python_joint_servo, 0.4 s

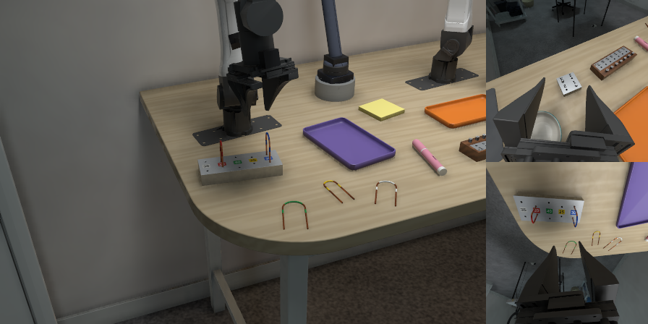R joints -13 -18 114 73 85 -15, 250 -342 144, 21 3 -98, -3 100 3, 41. L joints -32 -4 154 -6 37 119, 382 312 82, 72 -50 -48, -64 -74 -20, 75. Camera 1068 -732 571, -79 34 -51, 42 91 -4
right.servo_j([-0.234, -0.319, 1.983, 1.275, 1.489, -0.254])
right.gripper.move(0.041)
left.servo_j([-0.557, -0.064, 2.679, -0.096, 0.639, 2.071])
left.gripper.move(0.075)

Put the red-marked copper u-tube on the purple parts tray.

right.servo_j([-0.123, -0.306, 1.996, 1.371, 1.689, -0.682])
